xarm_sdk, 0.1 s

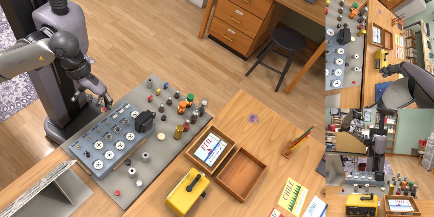R 442 -292 426, -11 -35 -93, 86 44 -26, 81, tips 13 -11 103, 20 89 104, 5 90 105, -8 33 55. Base. Camera 799 -609 1089, -21 53 -82, 86 51 11
arm.set_servo_cartesian([441.6, -291.9, 425.8, -164.3, 14.5, 120.9])
arm.set_gripper_position(850)
arm.move_thumb(12.6, -10.5, 103.2)
arm.move_index(19.9, 89.0, 104.3)
arm.move_middle(5.3, 89.6, 105.3)
arm.move_ring(-8.5, 33.4, 55.5)
base.move(0.0, 0.0, 0.0)

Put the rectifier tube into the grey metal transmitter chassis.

arm.set_servo_cartesian([441.7, -293.3, 425.6, -164.4, 14.5, 120.9])
arm.move_thumb(12.5, -10.3, 103.3)
arm.move_middle(4.8, 89.6, 105.3)
arm.move_ring(-8.5, 33.4, 55.4)
base.move(17.2, 50.1, 1.7)
